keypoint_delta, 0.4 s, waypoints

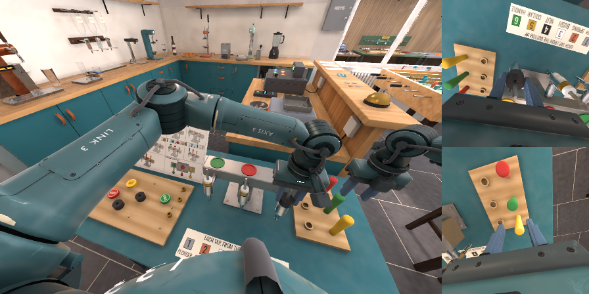R 412 404 254, 0 100 0, 96 0 -29, 46. L 187 381 225, 0 100 -1, -96 0 28, 36. Base. Head 11 40. Camera 590, 0 64 77, 100 0 0

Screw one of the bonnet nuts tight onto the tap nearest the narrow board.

R500500500500500500500500500 L500500499545499504456499499 B500500500
